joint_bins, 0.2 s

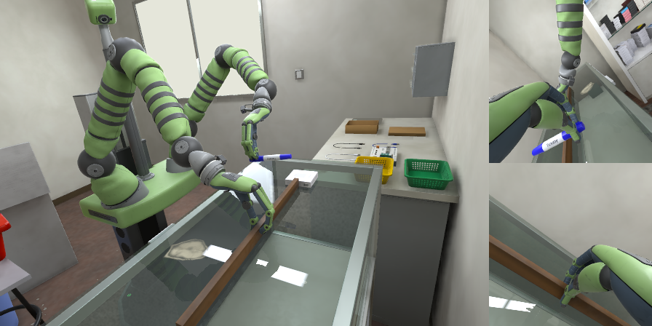R joints -46 42 -62 113 145 21 -140, 719 -268 24, 33 -7 -94, 94 1 33, 15, tips 14 26 147, 23 55 144, 6 56 144. L joints 1 31 24 100 36 33 -100, 610 -49 118, 18 -33 -93, -5 94 -34, 13, tips 15 -27 147, 23 -55 144, 6 -56 143. Torso joints 446. Camera 990 -716 385, -50 79 -35, 86 49 -12

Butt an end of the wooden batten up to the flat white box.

128 128 128 128 128 128 128 36 128 125 128 128 130 129 128 129 128 128 128 128 128 128 128 128 0 128 128 128 128 128 128 128 128 128 128
